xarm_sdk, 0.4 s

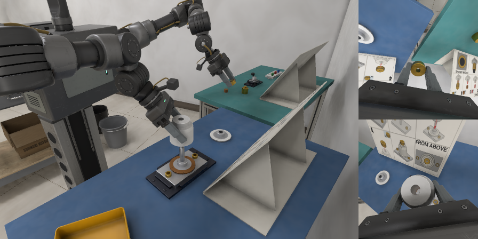R 556 -22 160, 57 28 -77, 45 -90 0, 71. L 537 420 167, 58 19 -79, -1 97 23, 35. Base. Camera 842 -474 510, -48 72 -50, 84 54 -3
right.set_servo_cartesian([556.3, -21.6, 160.1, 179.8, -39.6, 26.6])
right.set_gripper_position(549)
left.set_servo_cartesian([536.9, 420.1, 166.7, 163.9, 34.2, 171.4])
left.set_gripper_position(271)
base.move(0.0, 0.0, 0.0)

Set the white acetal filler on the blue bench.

right.set_servo_cartesian([572.0, -42.7, 160.7, 179.9, -39.6, 24.0])
right.set_gripper_position(473)
left.set_servo_cartesian([536.5, 419.9, 167.1, 163.8, 34.3, 171.4])
left.set_gripper_position(0)
